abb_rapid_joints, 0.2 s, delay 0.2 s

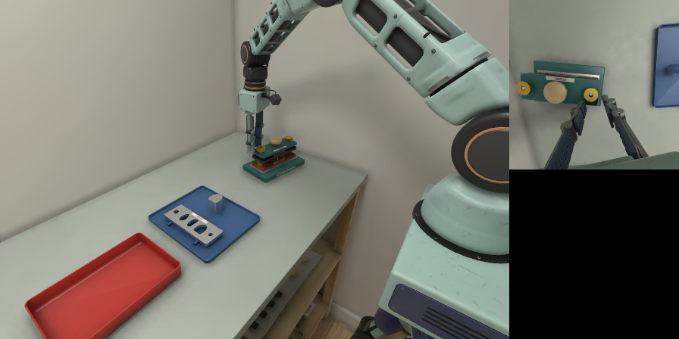R joints 10 51 -15 75 13 56 144, 599 -196 109, -1 0 -100, -16 99 0, 38. Torso joints 432. Base. Camera 98 471 514, 51 -68 -52, -80 -61 1
MoveAbsJ [10.3,50.8,-14.5,75.0,13.4,56.3,143.6], vmax, fine, tool0;
g_MoveTo 38.0;
Set_torso [431.8];
Set_base [0.0,0.0,0.0];

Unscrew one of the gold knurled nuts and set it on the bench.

MoveAbsJ [10.6,48.0,-14.8,80.1,13.4,54.1,142.2], vmax, fine, tool0;
Set_base [0.1,0.1,0.0];
